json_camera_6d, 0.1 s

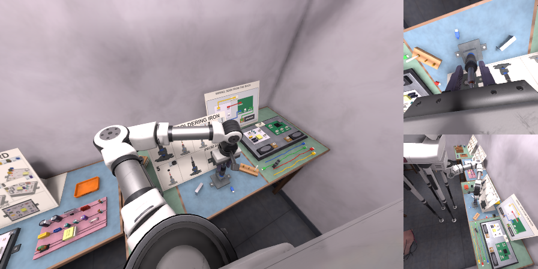R 99 147 618, -1 70 71, -92 28 -28, 38. Base. Camera 682, 0 -70 -71
{"arm": {"position": [0.099, 0.147, 0.618], "rotation": [0.394, 0.656, -0.643, -0.919, 0.276, -0.282], "gripper": 0.038}, "base": [0.000, 0.000, 0.000]}

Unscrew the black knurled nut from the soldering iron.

{"arm": {"position": [0.099, 0.147, 0.618], "rotation": [-0.135, 0.707, -0.694, -0.991, -0.102, 0.089], "gripper": 0.038}, "base": [0.000, 0.000, 0.000]}
